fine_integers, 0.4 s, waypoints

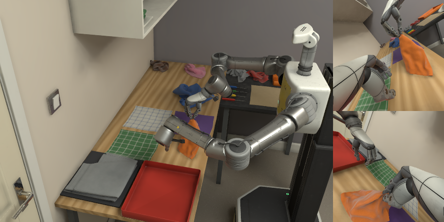R 595 32 193, 8 1 -100, 99 15 8, 0, tips 16 38 134, 24 51 135, 7 52 135, -11 51 131. L 701 213 123, 4 -26 -96, -16 95 -26, 39, tips 14 -23 134, 25 -78 135, 6 -78 135, -11 -79 131. Base. Camera 493 1594 1195, 13 -84 -53, -99 -15 0
59547,3202,19279,20112,23426,933,0,1644,3759,13391,2373,5111,13469,701,5166,13529,-1132,5099,13139,70115,21276,12261,-2567,30835,-4131,3862,1410,-2327,13393,2458,-7812,13524,628,-7806,13513,-1148,-7903,13131,0,0,0

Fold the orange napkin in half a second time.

62144,2968,24900,19210,23778,1634,0,1934,6487,12266,2044,3568,12736,569,4298,13053,-1133,5092,13139,69773,21141,12195,-2694,30194,-6915,3868,1402,-2381,13395,2462,-7828,13527,626,-7768,13528,-1150,-7910,13132,0,0,2
